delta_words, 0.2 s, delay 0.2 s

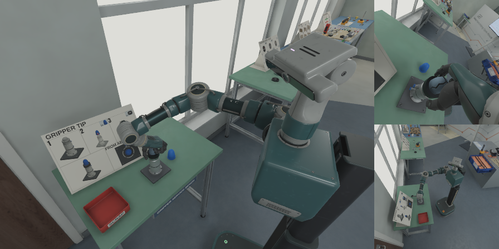R -148 705 648, 0 100 0, 80 0 60, 68, tips 16 5 124, 24 88 126, 6 88 125, -10 40 66, -21 39 60. Base. Camera 844, 1 63 78, 100 -1 0

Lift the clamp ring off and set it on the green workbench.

R away 2 ccw 1 close 12t499508500i500493500m500492501r500500500l500500500 B500500500
